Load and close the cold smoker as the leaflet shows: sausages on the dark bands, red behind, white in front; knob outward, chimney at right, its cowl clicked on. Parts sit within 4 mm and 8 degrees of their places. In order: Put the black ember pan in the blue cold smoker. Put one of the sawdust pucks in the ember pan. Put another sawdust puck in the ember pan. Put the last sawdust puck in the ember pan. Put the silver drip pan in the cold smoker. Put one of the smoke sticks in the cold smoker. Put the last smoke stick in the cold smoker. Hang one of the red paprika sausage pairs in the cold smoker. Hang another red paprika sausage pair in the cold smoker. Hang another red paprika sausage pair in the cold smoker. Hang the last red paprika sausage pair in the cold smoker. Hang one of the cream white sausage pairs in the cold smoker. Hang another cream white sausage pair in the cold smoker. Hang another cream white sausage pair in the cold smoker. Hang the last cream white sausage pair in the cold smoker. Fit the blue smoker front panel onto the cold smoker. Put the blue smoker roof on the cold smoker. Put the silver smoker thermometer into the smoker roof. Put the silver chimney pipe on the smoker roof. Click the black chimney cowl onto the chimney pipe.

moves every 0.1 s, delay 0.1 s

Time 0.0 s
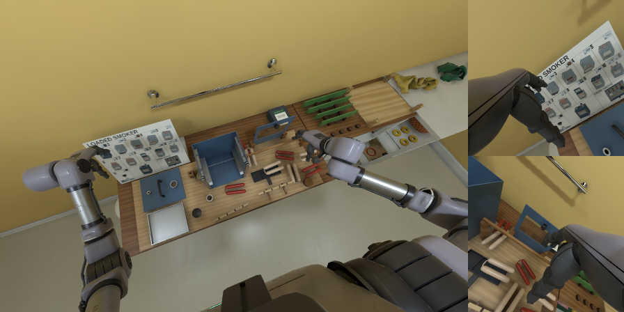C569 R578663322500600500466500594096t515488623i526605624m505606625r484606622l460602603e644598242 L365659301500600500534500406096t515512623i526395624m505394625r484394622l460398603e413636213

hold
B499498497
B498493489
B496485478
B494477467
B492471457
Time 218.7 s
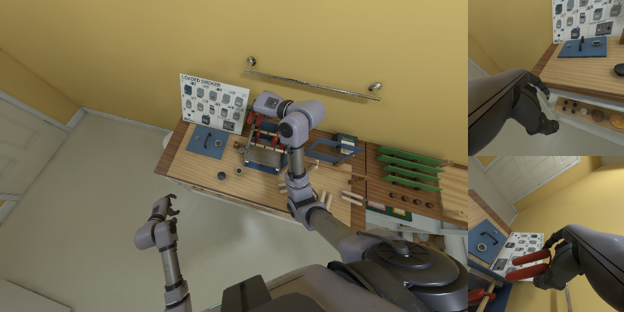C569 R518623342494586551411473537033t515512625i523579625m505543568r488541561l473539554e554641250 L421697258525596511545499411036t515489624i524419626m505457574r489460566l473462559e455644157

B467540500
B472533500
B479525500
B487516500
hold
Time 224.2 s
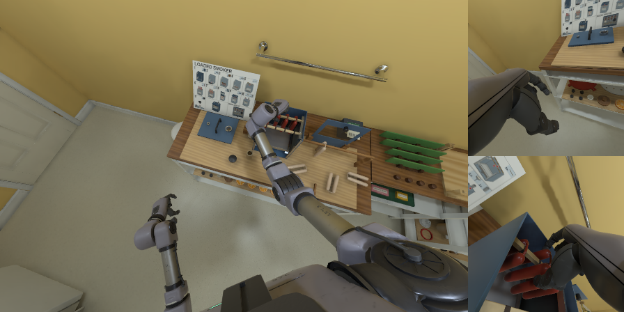C569 R558674380548588506537473589033t515513625i523578626m505544565r488542558l472539553e545638276 L425702267525596511545499411036t515489624i524419626m505457574r489460566l473462559e462649168

R500512501
R501507501
hold
hold
Rt501506500i499495500
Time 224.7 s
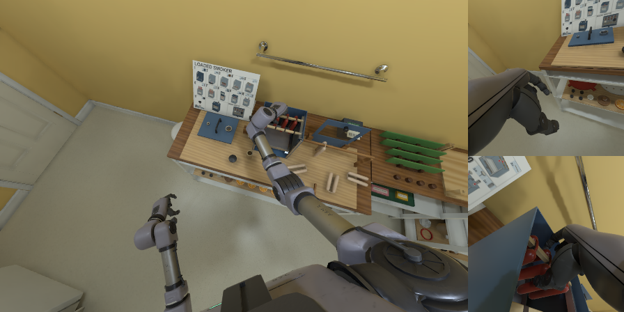C569 R558677380548588507537473589033t515512625i523577626m505544565r488542558l472539553e545638276 L425702267525596511545499411036t515489624i524419626m505457574r489460566l473462559e462649168

R500499500t501502500i500498500
Rt500500499i500501500
Rt500499500
Ri500501500
Ri500502500
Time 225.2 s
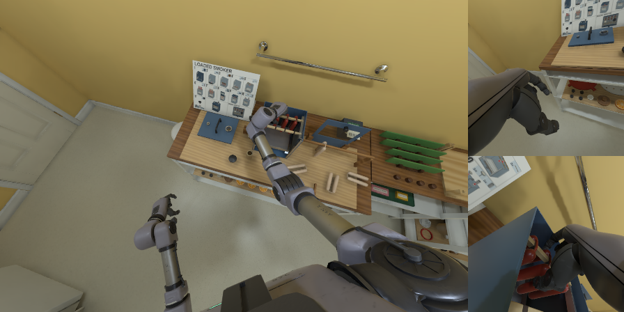C569 R558677380548588507537473589036t515510624i523578626m505544565r488542558l472539553e545638276 L425702267525596511545499411036t515489624i524419626m505457574r489460566l473462559e461649168

Rt500499500
Rt500497500i501505500
Ri501506500
Ri501507500
R500498501t500500499
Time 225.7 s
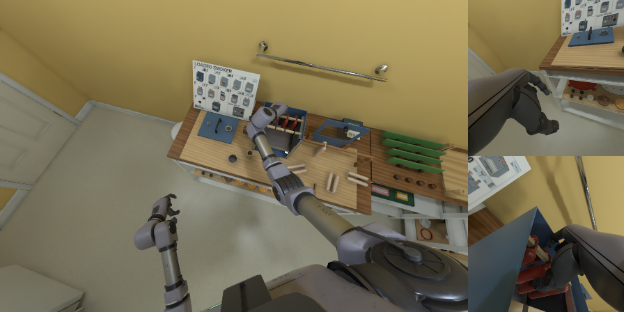C569 R558677380548588507537473589039t514507625i523579626m505544565r488542558l472539553e545638276 L425702267525596511545499411036t515489624i524419626m505457574r489460566l473462559e461649168

R500487500t500501500i501507499
R500475500
R499469498
R499466495t500499500i501508500m500500501r500500501l500500501
R499465486t500496500i500506500m500499505r500499504l500499503
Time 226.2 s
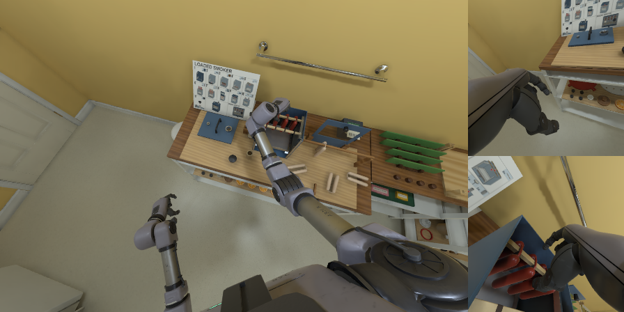C569 R557665378548588507537473589042t515508625i524587625m505544565r488542558l472539553e545638275 L425702267525596511545499411036t515489624i524419626m505457574r489460566l473462559e461649168

R501463477500501501500i500502501m500500506r500499505l500499504
R510472471502505504500m500500506r500499505l500499504
R520485469503510508500i500499500m500500504r500499504l500499504
R533497464504515512500r500499503
R539504460505517513500m500500502
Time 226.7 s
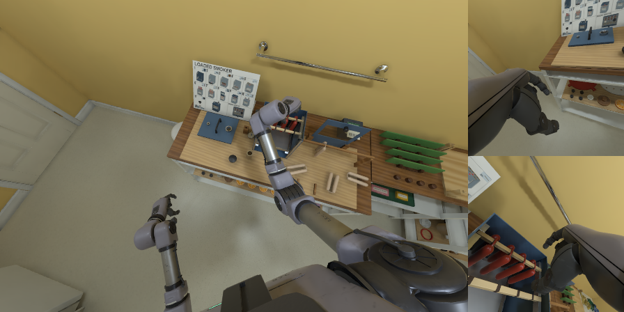C569 R565653363538592506550474582047t515504625i524589626m505544573r489540565l473538559e550644266 L425702267525596511545499411036t515489624i524419626m505457574r489460566l473462559e461649168

R544507456506518513500m500500501r500500501
R544509455506518512500
R543511457506519512500
R542514458506519511500
R540517460506519509500
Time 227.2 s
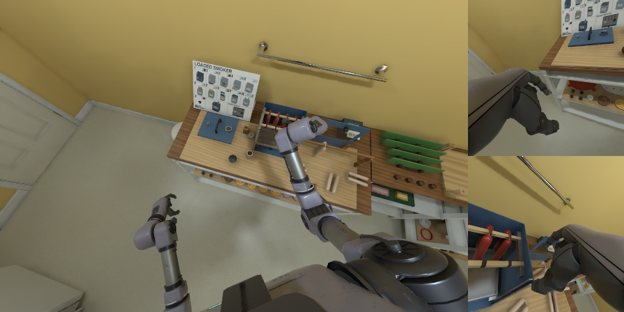C569 R587659340518598508579481558047t514504625i524589625m505544574r489540566l473538559e578648249 L425702267525596511545499411036t515489624i524419626m505457574r489460566l473462559e461649168

R537519462506518508500
R534521466506517508500
R532522468505517507500
R531525468505517506500
R529528469505516506500
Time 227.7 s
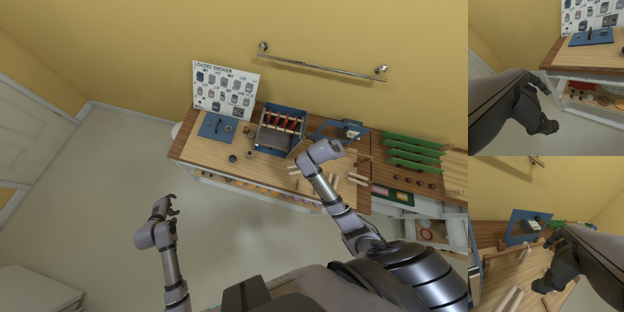C569 R605671322508598516595488527047t515504625i524589625m505544574r489540566l473538559e605640231 L425702267525596511545499411036t515489624i524419626m505457574r489460566l473462559e461649168

R529531469506517506500
R531535468506519505500
R532538466506519505500
R531539467506519504500
R531539467506520503500
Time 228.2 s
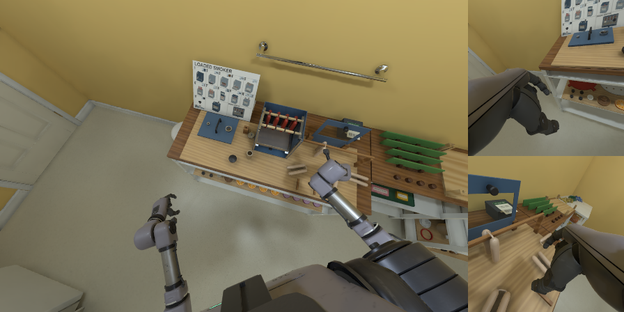C569 R619688307505597524600495497047t515504625i524589625m505544574r489540566l473538559e618630221 L425702267525596511545499411036t515489624i524419626m505457574r489460566l473462559e461649168

R529539467506520503500
R529538468506519502500
R526533472505516501500
R519525479504512500500
R512516486502509500500
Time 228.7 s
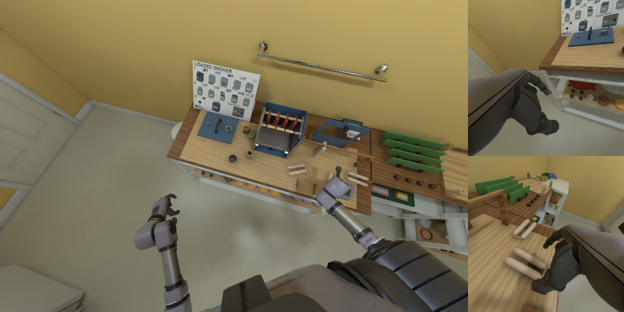C569 R636708290511594532593502462047t515504625i524589625m505544574r489540566l473538559e618627212 L425702267525596511545499411036t515489624i524419626m505457574r489460566l473462559e461649168

R506508493
hold
R500500500500500500500
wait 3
R500500500
hold
hold
R501511502
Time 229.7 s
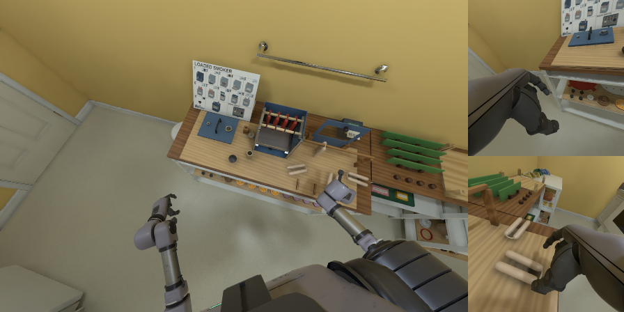C569 R637711288513594532591502458047t515504625i524589625m505544574r489540566l473538559e618628212 L425702267525596511545499411036t515489624i524419626m505457574r489460566l473462559e461649168

R501523504
R500528505
R501528505i500497500
R501524504t500503500i499495500
R501519503
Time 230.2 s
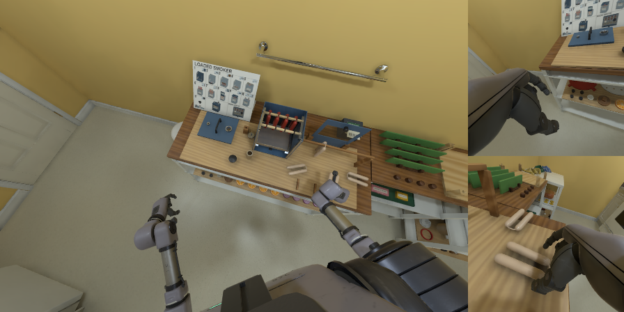C569 R638724291512594532591502459045t515505625i524586625m505544574r489540566l473538559e608637216 L425702267525596511545499411036t515489624i524419626m505457574r489460566l473462559e462649168

R500511501t501503500
Rt501499500i500498500
Rt500505500i499493500m500500499r500500499l500500499
Rt500499500i500500501m500500501r500500501l500500501
Rt500502500i500501500m500500501r500500501
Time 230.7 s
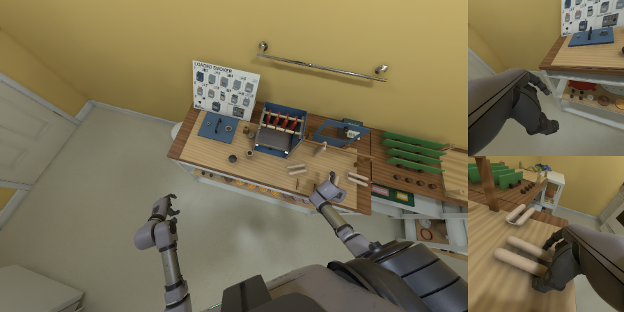C569 R638727291513594532591502459038t515509625i524580626m505544574r489540566l473538559e606638217 L425702267525596511545499411036t515489624i524419626m505457574r489460566l473462559e461649168

Rt500502500i500498500l500500501
Ri500496500
Rt500503500i500495500
Rt500503500i500499500
Rt500501500i500498500m500500499r500500499
Rt500503500i500495499m500500497r500500498l500500498
Rr500500497
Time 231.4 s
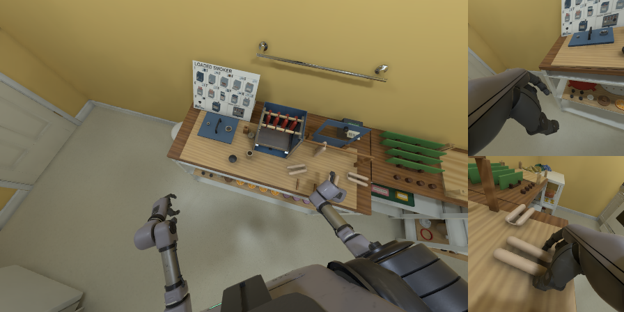C569 R638727291513594532591502458035t515510625i523579626m505544573r489540566l473538560e606638217 L425702267525596511545499411036t515489624i524419626m505457574r489460566l473462559e461649168

Rt500504500m500500497r500500497l500500497
Rm500500497r500500497
Rm500500497l500500498
R501498501r500501498l500501498
R502490503498500502500
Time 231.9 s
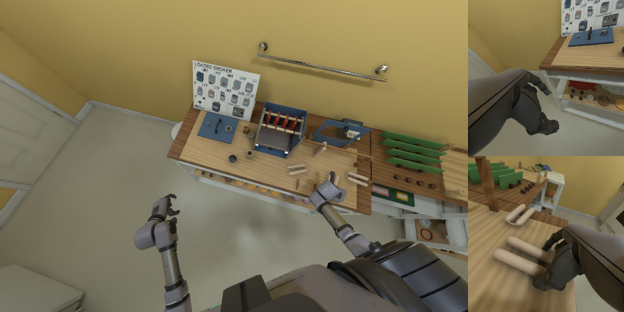C569 R638726291512594532591502458035t515510625i523578625m505544569r489541561l473538556e606638217 L425702267525596511545499411036t515489624i524419626m505457574r489460566l473462559e461649168

R504480506496499503500
R506476509492499505500
R505477510488499507500
R505478511486499509500
R506477512486499510500
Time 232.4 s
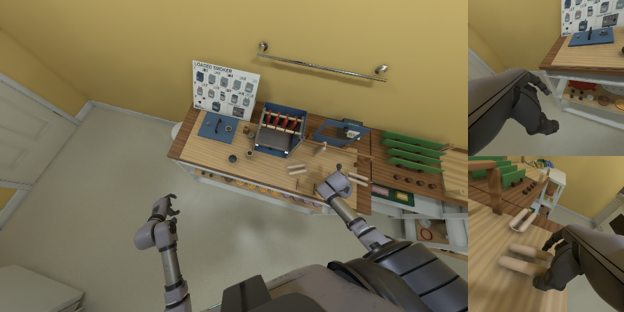C569 R640716295502599517591505459035t514510625i523578625m505544569r488541561l473539555e617631223 L425702267525596511545499411036t515489624i524419626m505457574r489460566l473462559e461649168

R506475512485499510500
R505474512485499510500
R505469510486499509500
R505465509489499507500
R502469507494498504500
